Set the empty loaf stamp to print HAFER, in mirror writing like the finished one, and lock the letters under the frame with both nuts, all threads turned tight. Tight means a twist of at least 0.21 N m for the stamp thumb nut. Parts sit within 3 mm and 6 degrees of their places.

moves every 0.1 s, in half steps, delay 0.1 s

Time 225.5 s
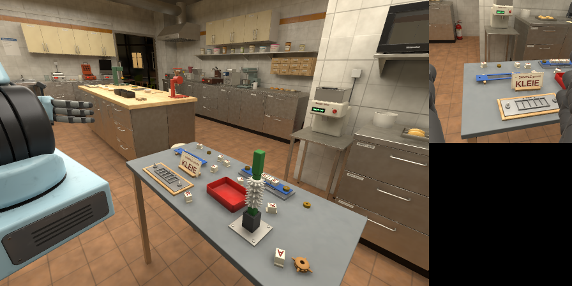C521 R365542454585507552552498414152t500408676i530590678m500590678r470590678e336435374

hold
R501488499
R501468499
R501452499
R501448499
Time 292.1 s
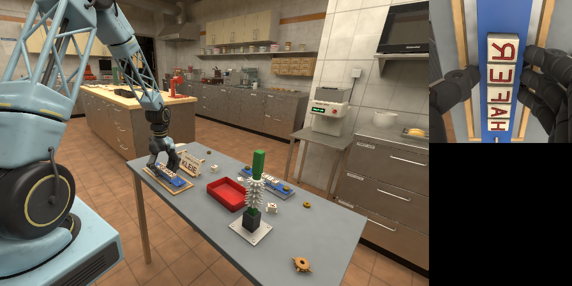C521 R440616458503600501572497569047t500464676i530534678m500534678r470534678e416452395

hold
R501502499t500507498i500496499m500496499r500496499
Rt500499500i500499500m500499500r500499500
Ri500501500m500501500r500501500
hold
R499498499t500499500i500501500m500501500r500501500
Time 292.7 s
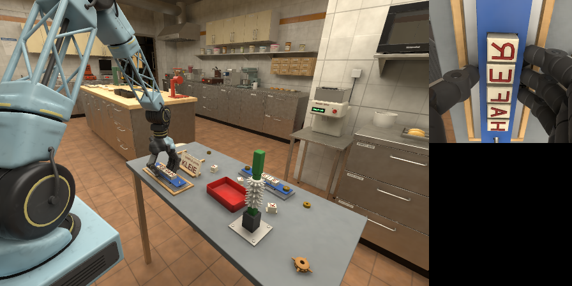C521 R440616458502600501572498569050t500462675i530535678m500535678r470535678e416452395

R500494500i500501500m500501500r500501500
R500484500t500495500i500505500m500505500r500505500
R500474500t500492500i500507500m500507500r500507500
R500456500t500494500
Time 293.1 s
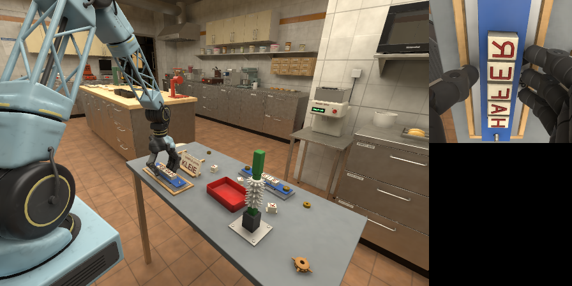C521 R440614458502600501572497569055t500460676i530538678m500538678r470538678e416452394

R500440500
R500432500
R500436500
R500460500
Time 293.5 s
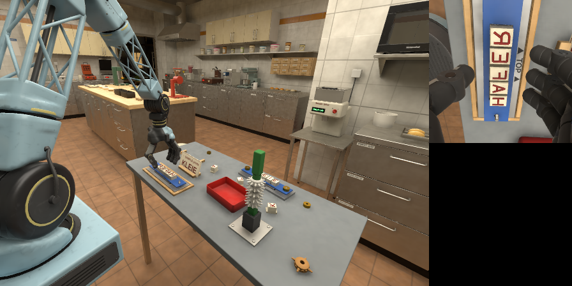C521 R440602458503600502572497569064t500455676i530542678m500542678r470542678e414447386

hold
hold
hold
hold
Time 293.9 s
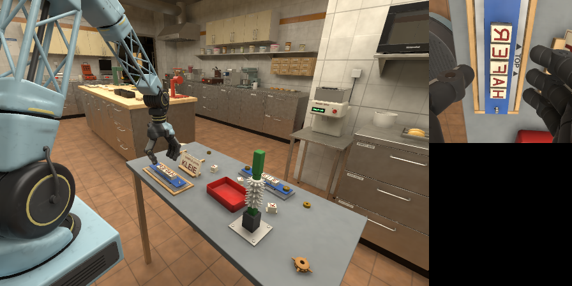C521 R440599458503600501572497569064t500455675i530542678m500542678r470542678e414445382

Rt500493503i500511502m500507502r500511502
Rt500477505i500535501m500523504r500535501
Rt500462503i500562491m500535502r500559493
Rt500459498i500566481m500535499r500560485
Rt500473497i500548478m500528496r500542484
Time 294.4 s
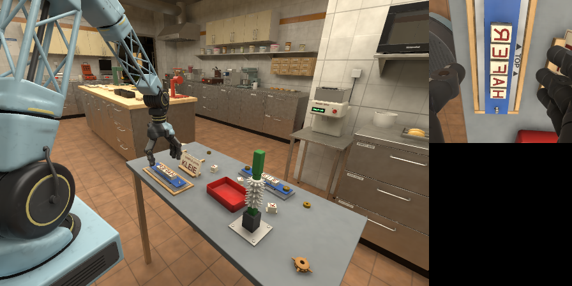C521 R440599458503600501572497569103t500437680i530575680m500563682r470574680e414445382

Ri500523486r500523487
Rt500492497i500510492r500515489
Rt500496498
R501498501t500499499m500499500r500506495
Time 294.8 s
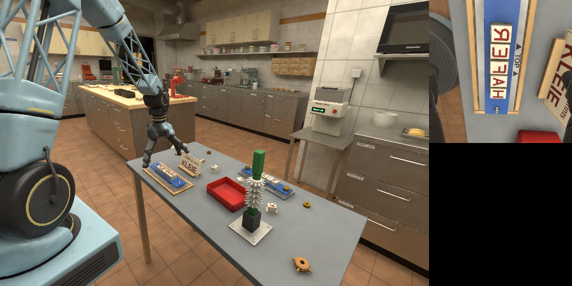C521 R440599458503600501572497569152t500410677i530623659m500590678r470619662e414445382

R503488503t500504500m500495500
R507480510t500508500m500492500
R521472527501496499500t500510500m500490500
R538474547500492500500t500510499m500490499
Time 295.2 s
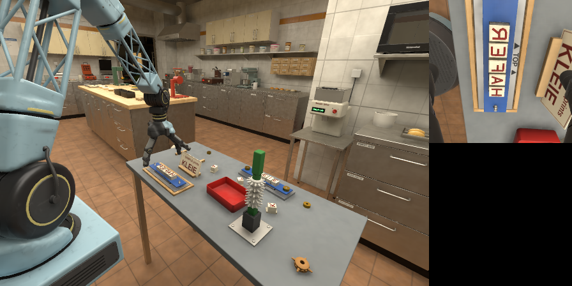C521 R441597459503600501572497569149t500412677i530625657m500585679r470624658e414444382

R551478565500490500500t500509499m500489499
R558486575500488500500t500507499m500489499
R559492579501486499500t500506500m500490500
R562496579501488499500t500506500m500490500
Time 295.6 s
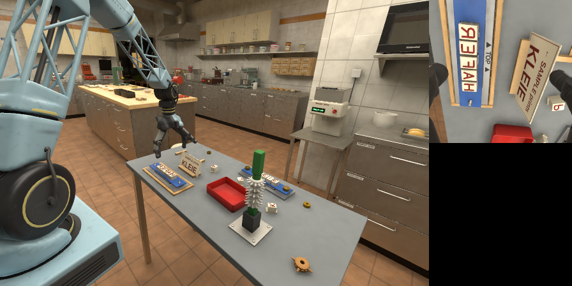C521 R450592471503600502567497574124t500424676i530625657m500571678r470624658e418448387

R561498578503488500500t500507500m500489501
R561500578503488500500t500508499m500488500
R562502579503488500500t500508499m500488500
R561504581501486499500t500508500m500488500
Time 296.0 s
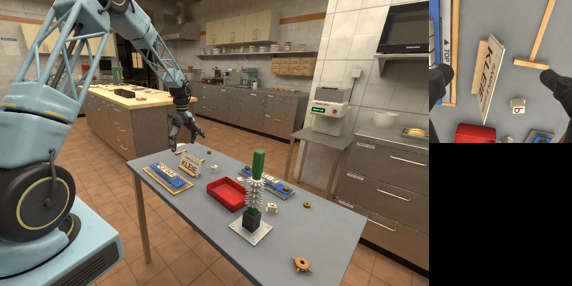C521 R463592487503600502560497580104t500431676i530625657m500559678r470624658e425456398

R559508579501486499500t500508500m500489495
R561510578503488500500t500509500m500488490
R561514578503488500500t500510500m500489486
R562520576503488500500t500510500m500490487
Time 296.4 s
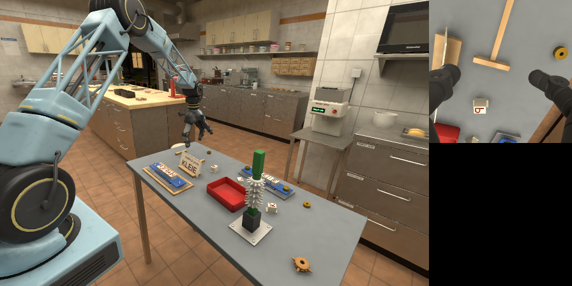C521 R475593504502600503552497585080t500440676i530625657m500543674r470624658e434468409

R557530576503488500500t500510499m500496493
R555538572503488500500t500510495m500496496
R550550564501490499500t500511489
R542560554503492497500t500511485
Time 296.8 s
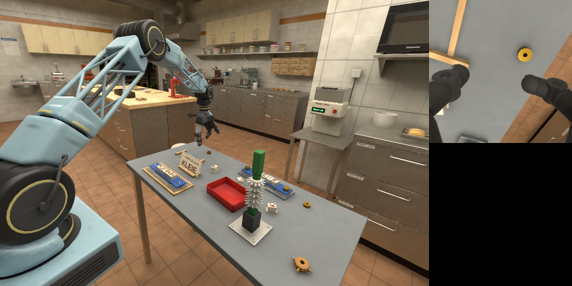C521 R487598520501600503545496589060t500451675i530625657m500534661r470624658e443484420

R527562538504494499500t500510486
R517558523503496500500t500506496m500497499
R507544510t500500504i500497502m500492497r500498502
R503530503t500496503i500500499m500499500r500501499
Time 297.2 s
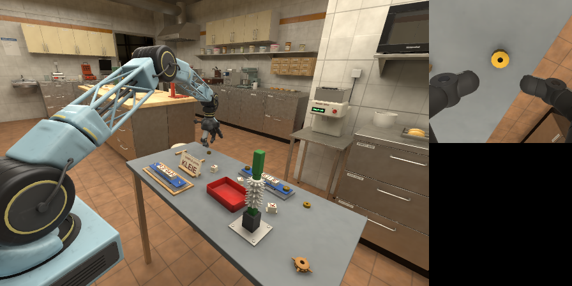C521 R494611528502600504540496591044t500464659i530625657m500532660r470624658e449498428

R500512500t500500497i500501499m500502501
Rt500503495
Rt500502498i500499501m500498499r500501499
Rt500499499i500500501m500501500
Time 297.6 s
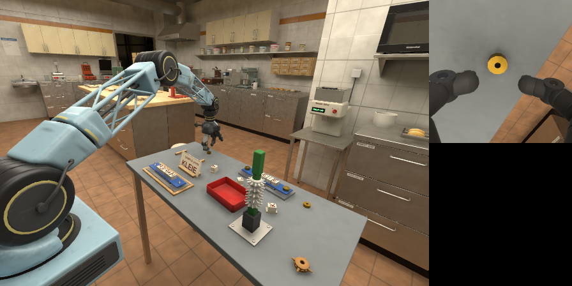C521 R495615529502600504540495591043t500464659i530625656m500531660r470623658e450501429

R499504499t500503499m500499500
R496522501500506500500m500497501r500502498
R492540503500510500500m500495500
R494544503500508500500t500504500m500495500
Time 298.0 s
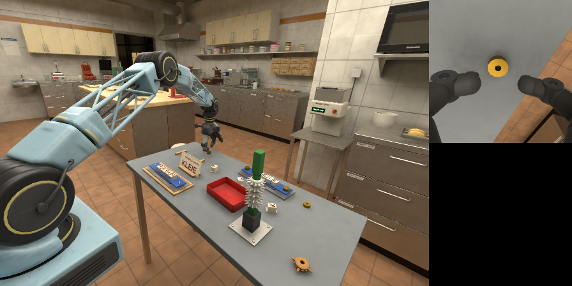C521 R494617529502600504543495590039t500466658i530624658m500529660r470622659e449501429

R499536501501504499500t500506500m500495500
R500524500m500495500
R499514499t500504500m500495500
R500506500t500504500m500495500
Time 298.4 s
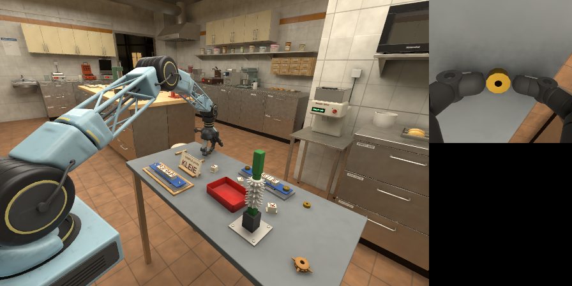C521 R493624529503600505545495589028t500471658i530623658m500523660r470622660e449505431

Rt500503500m500495500
Rt500499500m500499500
Rt500500499i500499500m500497498r500501499
Rt500501499i500495504m500496497r500496503
Rt500503500i500493506m500494498r500494505
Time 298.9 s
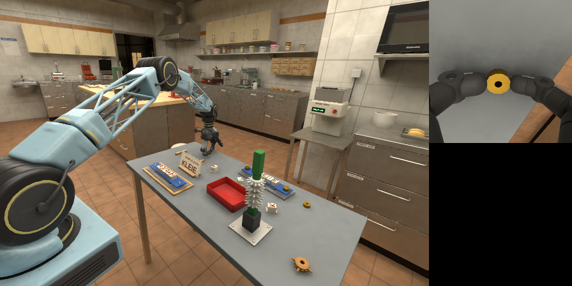C521 R493624529502600505545495589024t500473657i530623659m500520660r470622660e449505431

Ri500494504r500494505
Ri500496503r500496503
Rr500497502
Ri500494504
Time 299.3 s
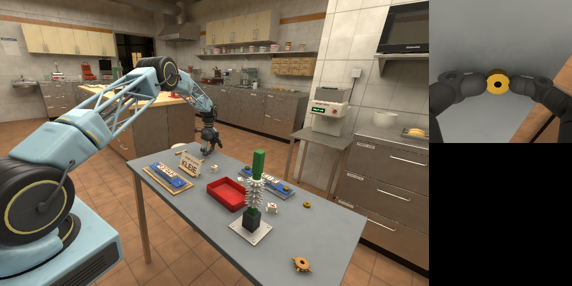C521 R493624529502600505545495589023t500473657i530613667m500519660r470613667e449505431

R500502500i500496503r500498501
R500498500m500495498r500497502
R500492500i500498501r500496502
R500484500i500501499r500496503
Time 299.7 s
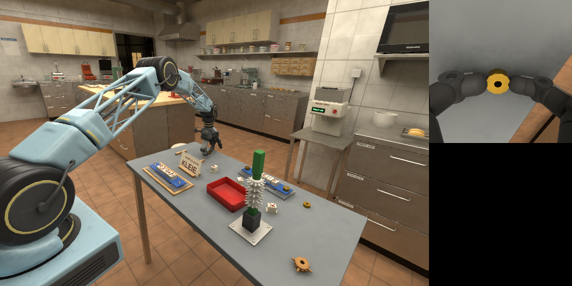C521 R493624529502600505545495589023t500473658i530609669m500519660r470610669e449505431

R499476499
R497464500i500499500r500497502
R489452500500498500500i500497502r500501499
R459436499500492500500
